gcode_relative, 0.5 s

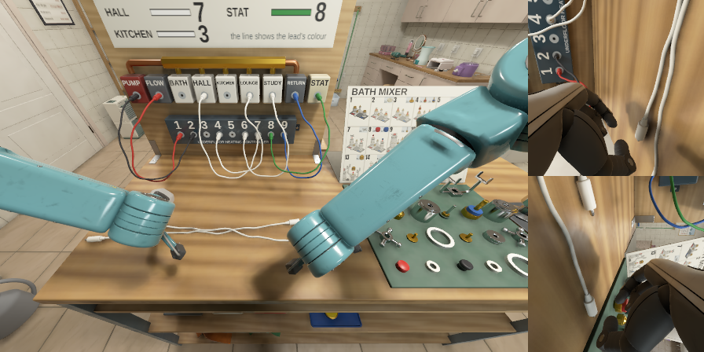R 418 -213 37, -4 -71 -71, 99 -9 3, 12, tips 17 28 107, 17 66 108, 6 44 74. L 465 297 38, 4 71 -71, -99 10 4, 12, tips 18 -28 106, 18 -66 108, 6 -43 74. Base. Head 0 41. Camera 198 0 413, 75 0 -66, 0 -100 0

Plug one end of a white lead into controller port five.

T1 G91 G1 X0.5 Y2.6 Z-15.3 A0.0 B0.5 C1.3 S11.9
T2 G91 G1 X1.9 Y-0.1 Z-15.7 A0.0 B-0.4 C-1.6 S12.5
